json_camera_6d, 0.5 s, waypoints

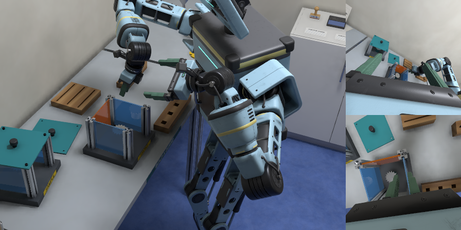R -192 -95 1888, -33 67 67, 36 -56 74, 24. L -51 -109 1418, -85 -8 52, 34 -83 44, 110. Base. Camera 1325, 3 -78 -62
{"right": {"position": [-0.192, -0.095, 1.888], "rotation": [-0.869, -0.491, 0.055, 0.365, -0.562, 0.742], "gripper": 0.024}, "left": {"position": [-0.051, -0.109, 1.418], "rotation": [-0.400, -0.552, -0.731, 0.343, -0.830, 0.440], "gripper": 0.110}, "base": [0.000, 0.000, 0.000]}

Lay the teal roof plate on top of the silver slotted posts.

{"right": {"position": [-0.345, -0.073, 1.883], "rotation": [-0.893, -0.450, -0.028, 0.271, -0.586, 0.764], "gripper": 0.050}, "left": {"position": [-0.051, -0.109, 1.418], "rotation": [-0.400, -0.553, -0.731, 0.343, -0.830, 0.440], "gripper": 0.110}, "base": [0.000, 0.000, 0.000]}
